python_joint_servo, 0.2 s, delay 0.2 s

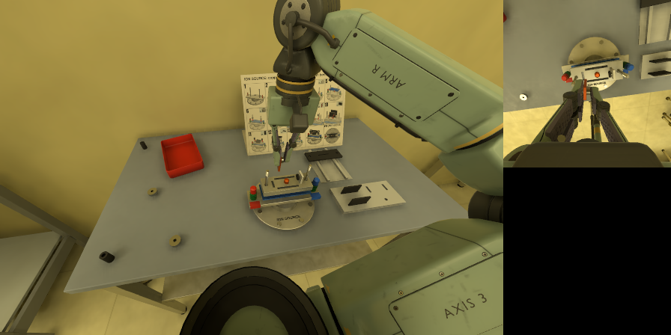R joints 77 111 -53 117 -52 110 -127, 547 -60 1059, 0 1 -100, 3 -100 -1, 11. Torso joints 597. Base. Head 2 45. Camera 237 2 1328, 70 2 -71, 3 -100 0
arm.servo_j([1.336, 1.932, -0.928, 2.041, -0.914, 1.912, -2.223])
arm.gripper.move(0.011)
torso.move(0.597)
base.move(0.000, 0.000, 0.000)
head.move(0.031, 0.793)

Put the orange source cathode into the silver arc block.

arm.servo_j([1.339, 1.880, -0.997, 2.151, -0.974, 1.837, -2.347])
arm.gripper.move(0.008)
